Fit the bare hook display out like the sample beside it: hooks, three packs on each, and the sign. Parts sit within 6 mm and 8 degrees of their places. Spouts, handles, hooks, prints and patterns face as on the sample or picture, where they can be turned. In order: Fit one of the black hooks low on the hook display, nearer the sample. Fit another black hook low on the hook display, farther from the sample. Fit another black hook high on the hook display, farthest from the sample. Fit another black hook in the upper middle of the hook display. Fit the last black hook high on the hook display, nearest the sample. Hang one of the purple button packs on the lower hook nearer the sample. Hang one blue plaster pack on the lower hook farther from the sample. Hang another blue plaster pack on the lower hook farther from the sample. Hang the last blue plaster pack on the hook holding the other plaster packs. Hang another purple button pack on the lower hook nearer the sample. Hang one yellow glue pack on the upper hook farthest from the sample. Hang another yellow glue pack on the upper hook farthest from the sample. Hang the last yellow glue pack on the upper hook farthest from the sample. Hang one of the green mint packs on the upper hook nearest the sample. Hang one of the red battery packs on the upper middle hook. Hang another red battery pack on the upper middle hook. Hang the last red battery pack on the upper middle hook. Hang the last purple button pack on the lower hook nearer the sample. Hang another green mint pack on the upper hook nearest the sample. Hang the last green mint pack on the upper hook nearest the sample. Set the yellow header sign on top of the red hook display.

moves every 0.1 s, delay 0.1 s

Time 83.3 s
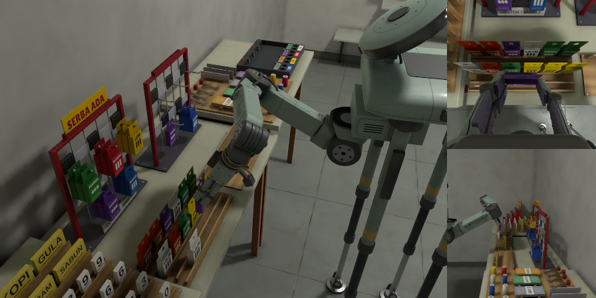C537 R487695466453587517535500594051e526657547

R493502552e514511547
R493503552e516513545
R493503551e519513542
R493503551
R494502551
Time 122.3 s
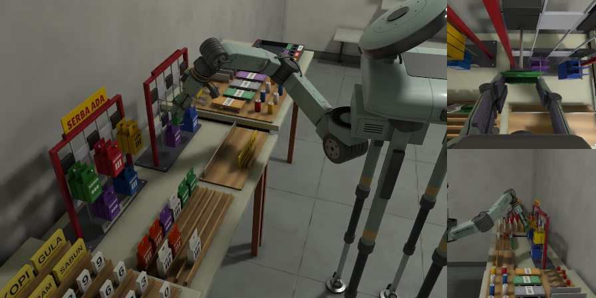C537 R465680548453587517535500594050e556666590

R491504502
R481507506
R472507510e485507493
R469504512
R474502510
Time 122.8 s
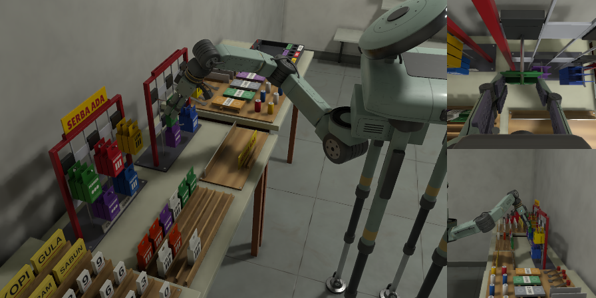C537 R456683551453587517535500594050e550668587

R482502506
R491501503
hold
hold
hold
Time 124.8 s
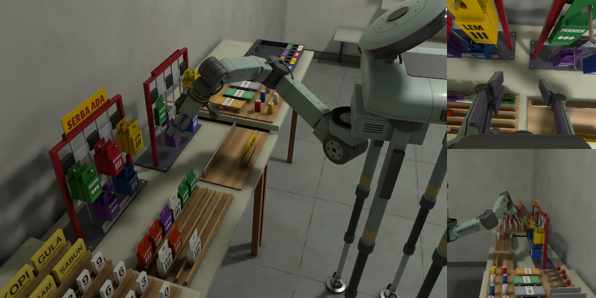C537 R465686522452587515530500595061e545665581

R505513449499495500500
R504513450500494500500
R504513449500494500500
R505513450499495500500
R505513449499495500500e479503470
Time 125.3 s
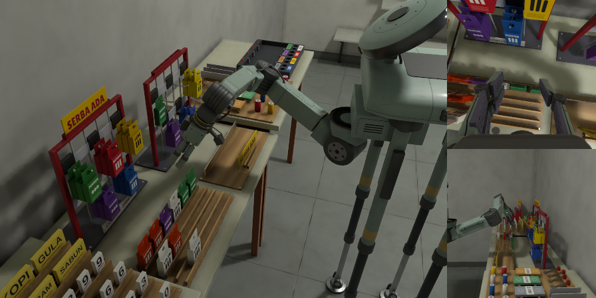C537 R468694491451587510520500598061e532663564

R504512450500495500500e480503468
R505513449500495500500e482502466
R505513451499495500500e484503466
R505513451499494500500e485504465
R504513452500495500500e487505464
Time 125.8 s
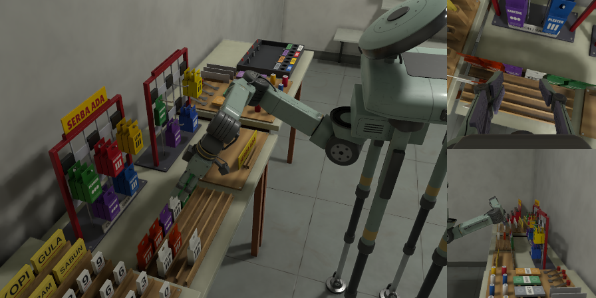C537 R470701467450587506512500599061e524664549

R503516456500496500500
R502519464
R500520477
R498517489
R498510497
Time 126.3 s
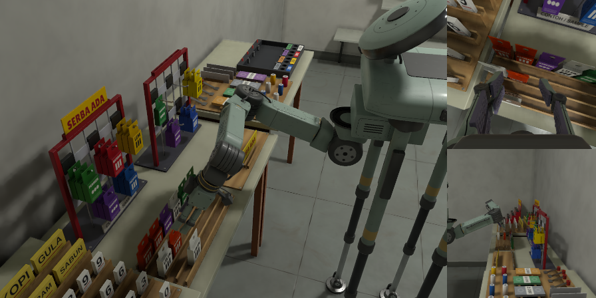C537 R472711445450587504506499600061e518669531

hold
hold
hold
R499511501
R498521501
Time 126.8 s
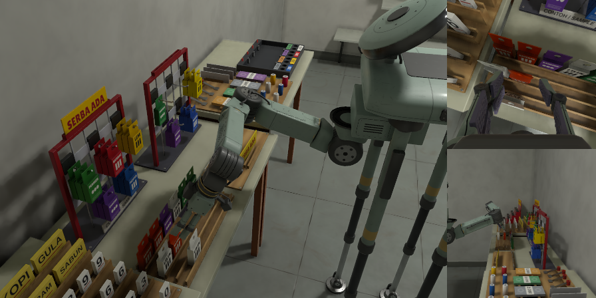C537 R471714445450587503506500600061e517670532

R494523502
R493518503500502500500
R497511502500509500500
R502505499500515500500
R504502498500518500500
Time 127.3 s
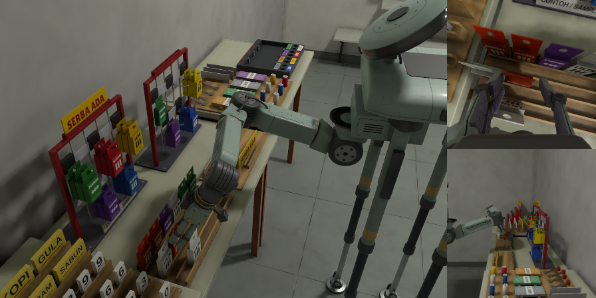C537 R469722446451587507515500599061e516673531

R503504498500518500500
R499509499500511500500
R495513501500504500500
R495510501
hold
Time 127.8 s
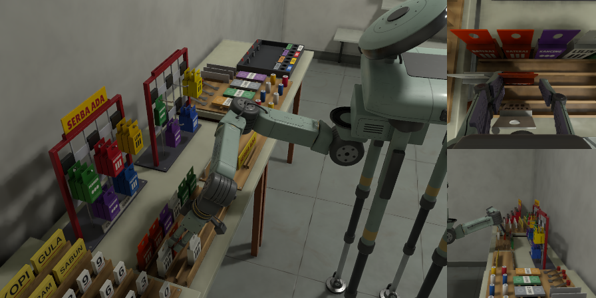C537 R469727445454587518535500594061e515674523

hold
R501499500500500500489
hold
R500500500
hold
R500499500500500500497
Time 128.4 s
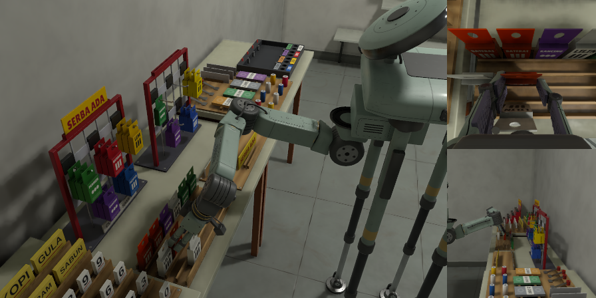C537 R469727445453587518535500594051e515674523

R500491500
R500480501
R500468506e504488505
R501463513e506485512
R504467529e508485527
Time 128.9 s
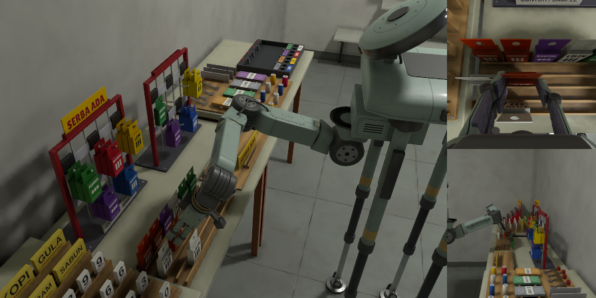C537 R469717447454587517535500594050e517669525

R506475544
R506481551
R507484553500500500500
R507486553
R507486554
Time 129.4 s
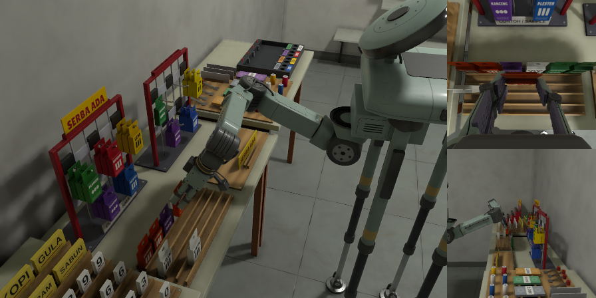C537 R472704472453587517535501594050e525664551

R507486553e522501545
R507486554e524503543
R507486554e527503542
R507485555e529503540
R507485554e530504537
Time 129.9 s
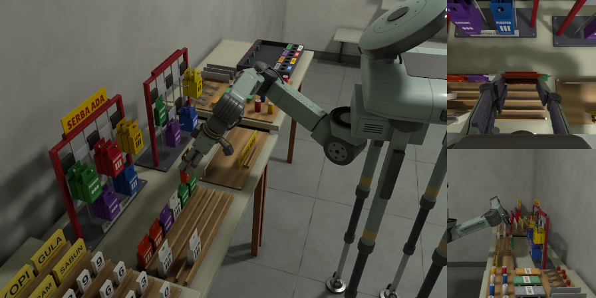C537 R476696501453587517535501594050e539665575

R507486552e530505533
R507485554e532507532
R507485553
R507485553501500500500
R507485553
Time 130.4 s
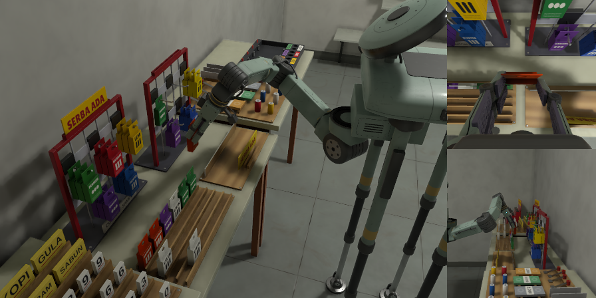C537 R479688530453587517535501594050e556668592

R507486553e536501520
R506486554e539495516
R504486552
R501487552
R492493546
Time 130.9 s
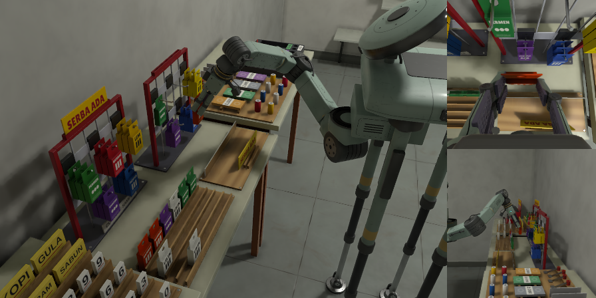C537 R482681557453587517534500594050e572669600

R485497540
R483501527
R484503516
R490502507
hold
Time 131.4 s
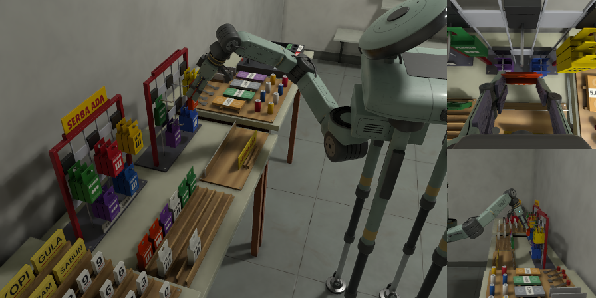C537 R476679576453587517535500594050e574671601

R500500500
hold
R498501500
R491504503
R483507506
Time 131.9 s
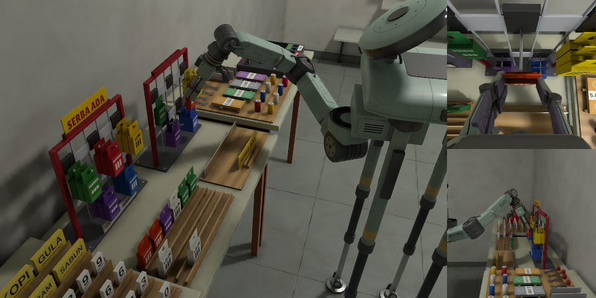C537 R474680576453587517535500594050e573672601

R473507509
R469504511
R474502510
R482502507
R491501503
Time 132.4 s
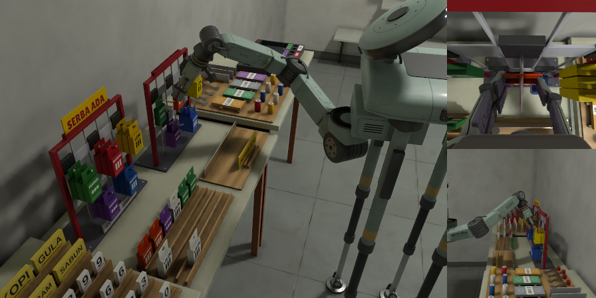C537 R461683581453587517535500594050e565672598

hold
hold
hold
R500501500500500500510
hold
hold
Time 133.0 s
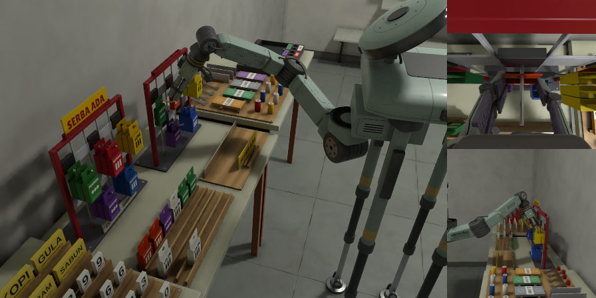C537 R459683582453587517535500594052e564672597

hold
hold
hold
R507497497
R520493492
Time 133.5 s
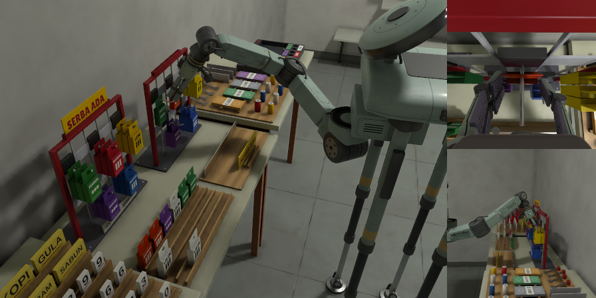C537 R459683582453587517535500594061e564672597

R527492482
R525495467e507497502
R514500455e494496496
R501505450
R494509448
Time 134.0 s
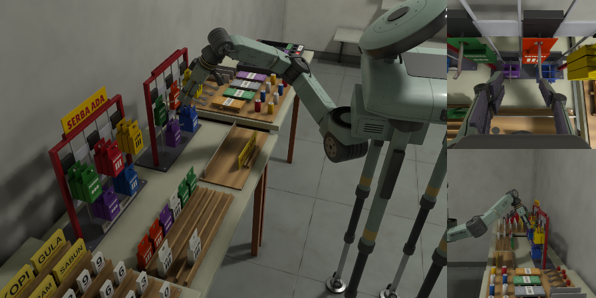C537 R470681566453586518535500594061e565669597

R492510445499502499500
R491509446499504500500
R491509448500504500500
R491509448500503500500e469493474
R491509448500503500500e469495472
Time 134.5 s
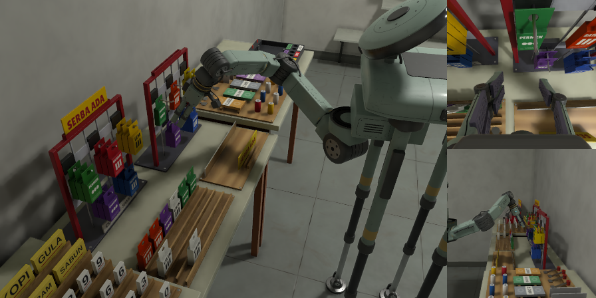C537 R465686536454587520540500592061e550664585

R491509448499504500500
R492509448500504500500
R492509448500503500500
R491509447500503500500
R491509447499504501500
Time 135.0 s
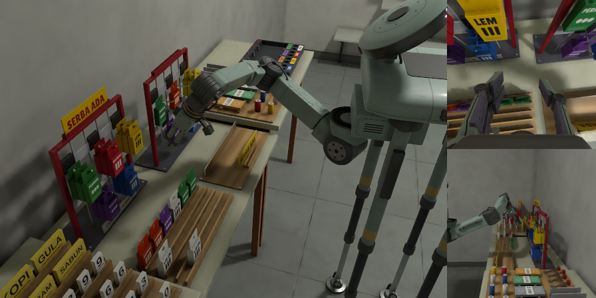C537 R461691508456587524546499589061e534660564

R492509449499504501500e476502459
R492509449500503500500e477504455
R491510447500503500500
R491510446500504501500
R491509447499504501500
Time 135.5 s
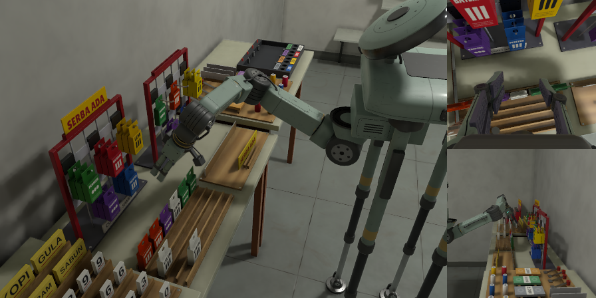C537 R456696479458587527553499585061e522661538

R491509448499503500500
R491510448500503500500
R491510447500503501500
R491510449500503501500
R491512453
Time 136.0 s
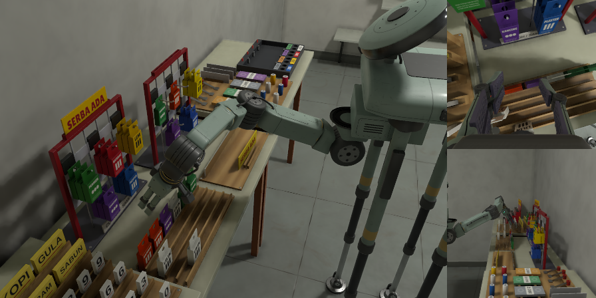C537 R452701450460587530559499581061e519666506

R491515457
R492517469499500501500
R493518482
R495514494
R497507499
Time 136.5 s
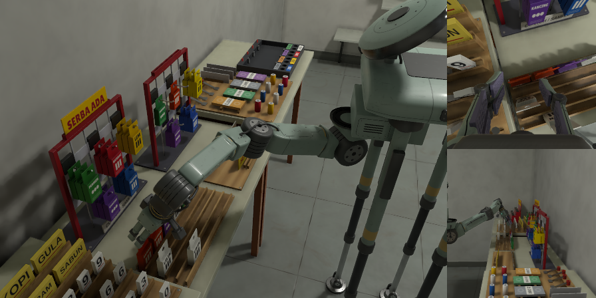C537 R448709433460587530561500580061e522672488

R499501500
hold
hold
R499511501500499500500
R497521501
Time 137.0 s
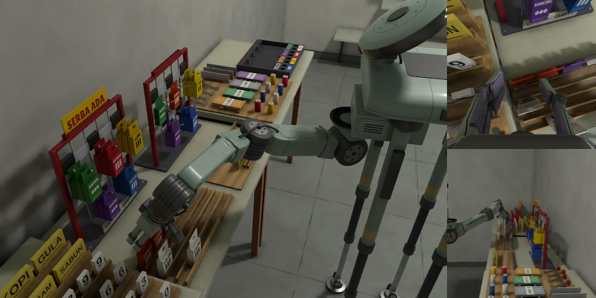C537 R447711432460587530560500580061e521673488

R493524503
R492519503500498500500
R496511501500492500500
R501505498500485500500
R503502497500481500500
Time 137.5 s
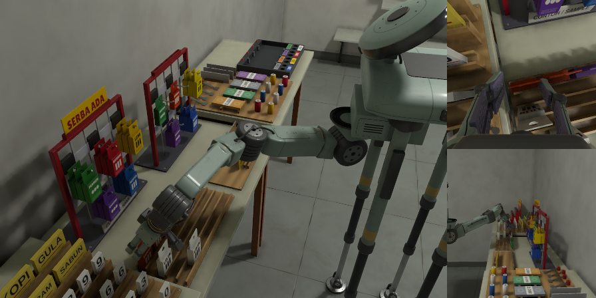C537 R445721433456587525550500587061e518677495

R504504499500482500500
R505513499500489500500
R505519499e495511510
R503514499500499499500
hold
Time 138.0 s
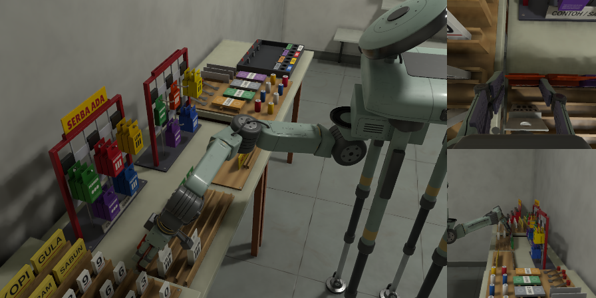C537 R447727432453586517534500594061e516678503

R500500501
R500500500500500500489
hold
R500500500
hold
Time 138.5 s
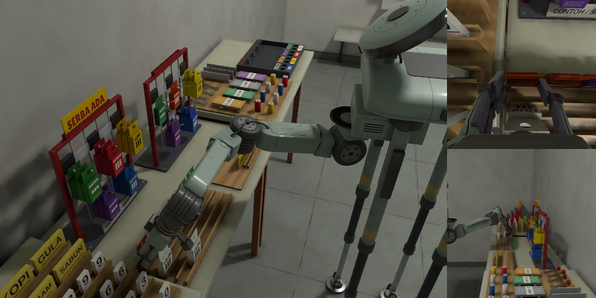C537 R447727432453587517533500594051e515679504

R500498500
R500490500
R498480501
R492471507
R487466515
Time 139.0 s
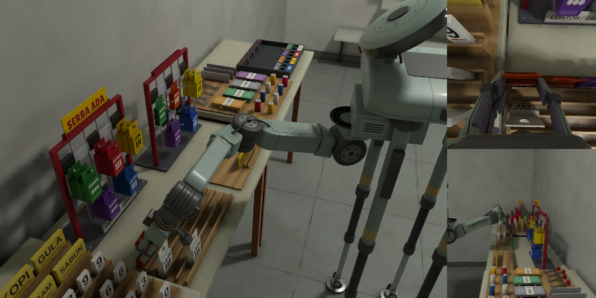C537 R447721433453587517533500594051e516677503

R493469530
R503475544
R510482551500501500500
R514485553
R515487553
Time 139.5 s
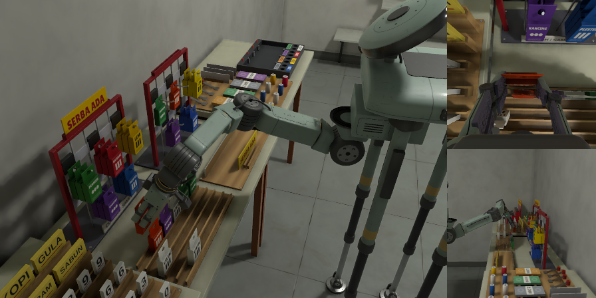C537 R447707456453586517534500594051e518667525

R515487553
R515487553e515493551
R515487552e517495548
R516487553
R516487553
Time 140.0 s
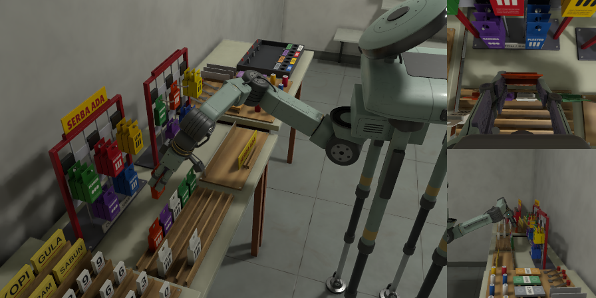C537 R455700482452586517534500594051e524663548

R515487553
R515487554
R515486554
R515486552e529504536
R515487551
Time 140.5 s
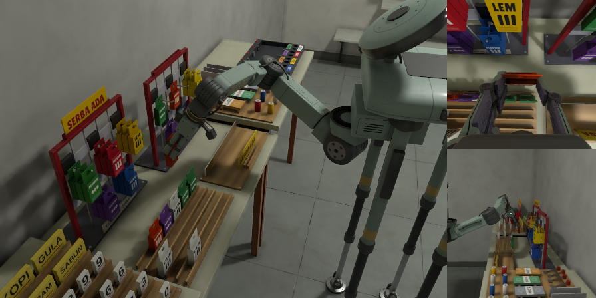C537 R464692514452586517534500594051e542661576

R514488552
R514487553
R515487553
R515487552
R514487552500501500500
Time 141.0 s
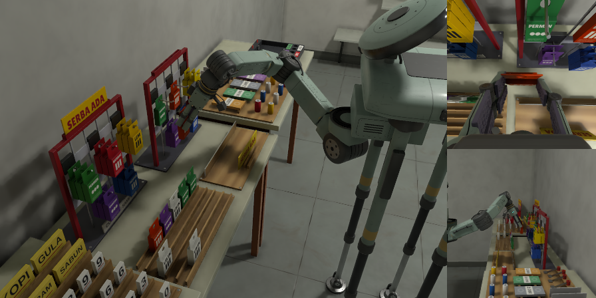C537 R472685543453587517534500594051e561664592

R514487553
R513487552e528510517
R509491550
R502496543
R495500532
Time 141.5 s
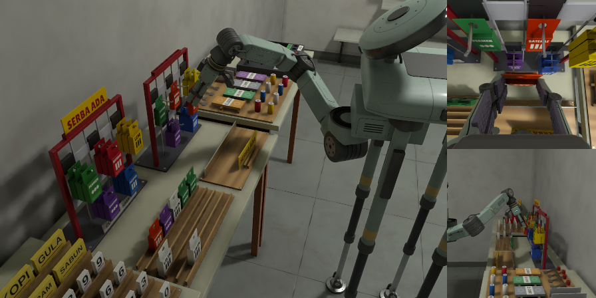C537 R477679570453587516534501594051e574669601

R492502521
R494502510
hold
R500500500
hold
R499501500
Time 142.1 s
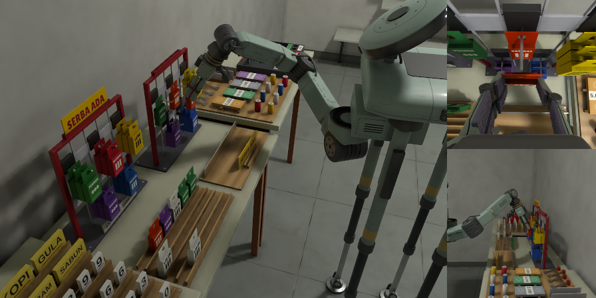C537 R475680576453587517534500594051e575670601

R491504502
R483507505
R480506507
R482503507
R486502505
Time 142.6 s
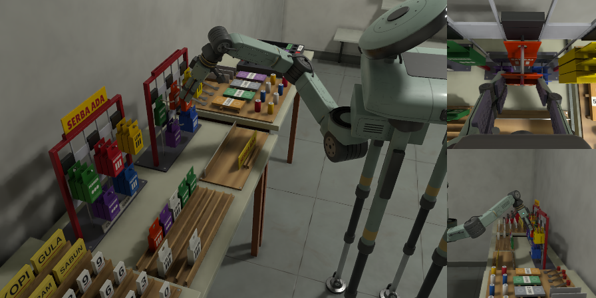C537 R467682578453587517534500594051e569671599

R491503503
R496502502
hold
hold
hold
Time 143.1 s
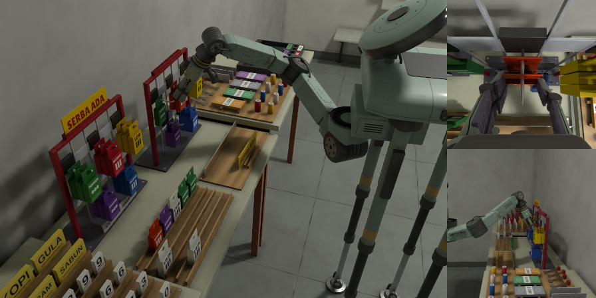C537 R464683580453587517534500594051e568671599

R500500500500500500509
hold
hold
hold
R502499499
R514495495
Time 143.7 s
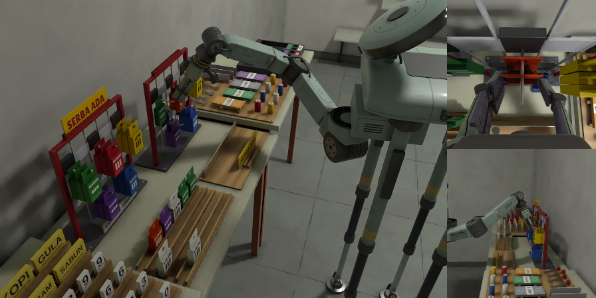C537 R464683580453587517534500594060e568671599

R525492488
R526493474
R520498462e500495498
R507504453
R496508450500501499500
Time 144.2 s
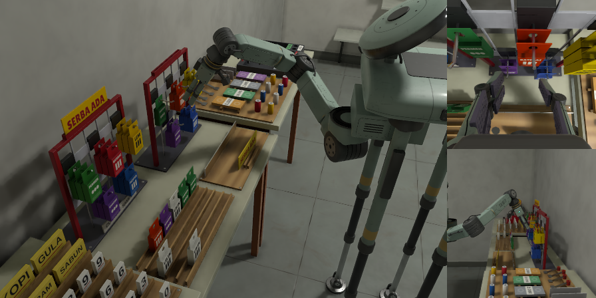C537 R475681567453586517535500594060e571668599

R492510449500502499500
R491510448499503500500
R490510449499504500500
R490510449500504500500
R491510451500504500500e468493474
